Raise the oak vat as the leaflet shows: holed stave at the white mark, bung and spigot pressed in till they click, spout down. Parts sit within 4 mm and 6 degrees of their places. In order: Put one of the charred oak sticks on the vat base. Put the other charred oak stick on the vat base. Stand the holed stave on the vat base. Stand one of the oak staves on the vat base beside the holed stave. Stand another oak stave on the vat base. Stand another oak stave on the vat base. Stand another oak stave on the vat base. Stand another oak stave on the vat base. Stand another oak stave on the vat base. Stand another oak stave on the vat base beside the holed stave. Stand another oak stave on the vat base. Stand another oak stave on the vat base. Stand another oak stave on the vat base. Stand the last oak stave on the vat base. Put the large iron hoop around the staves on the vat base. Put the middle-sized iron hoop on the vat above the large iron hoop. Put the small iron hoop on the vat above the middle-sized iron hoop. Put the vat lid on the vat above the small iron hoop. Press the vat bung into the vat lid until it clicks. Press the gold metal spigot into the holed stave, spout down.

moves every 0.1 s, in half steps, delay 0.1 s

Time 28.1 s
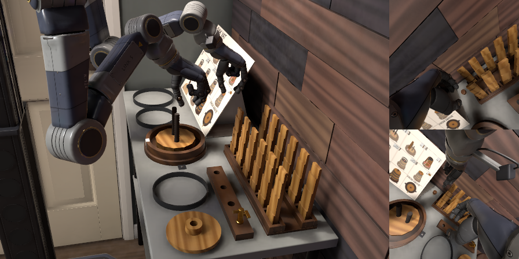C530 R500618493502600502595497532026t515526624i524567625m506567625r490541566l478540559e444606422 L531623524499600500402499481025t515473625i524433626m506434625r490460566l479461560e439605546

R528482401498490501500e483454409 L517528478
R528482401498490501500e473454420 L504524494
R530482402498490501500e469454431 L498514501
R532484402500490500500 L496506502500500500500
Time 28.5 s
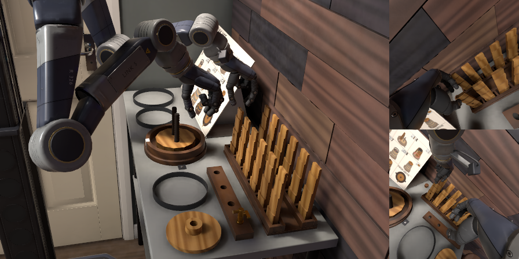C530 R507614470501600501592498540026t515526624i524567625m506567625r490540566l479539559e441596401 L536629518500600500402500478025t515473625i524433626m506434625r490460566l479461560e443603544

R532484402501490502500
R531482400499490503500
R532482402498490501500
R531482404500490500500
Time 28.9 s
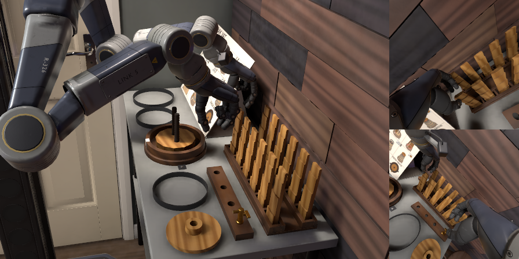C530 R515610448500600501588500547026t515526624i524567625m506567625r490540566l479539559e435585388 L536630518500600500402500478025t515473625i524433626m506434625r490460566l479461560e442603544

R527484410500490500500
R524486423499492498500
R518488445499494498500
R510492467498496501500
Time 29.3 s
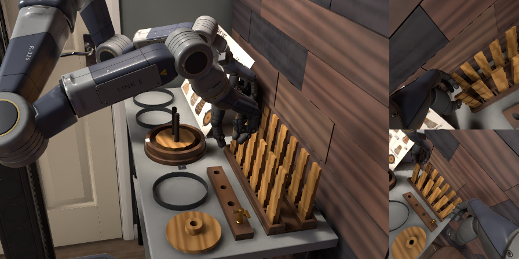C530 R522607428500600501585499553026t515526624i524567625m506567625r490540566l479539559e432577383 L536630518500600500402500478025t515473625i524433626m506434625r490460566l479461560e442603544

R503496488
R497498499
hold
hold
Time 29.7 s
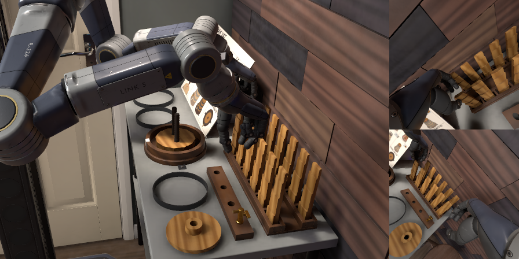C530 R524606423500600500584500555026t515526624i524567625m506567625r490540566l479539559e433576381 L536630518500600500402500478025t515473625i524433626m506434625r490460566l479461560e442603544

hold
hold
L499498503
R497500503
L497498503
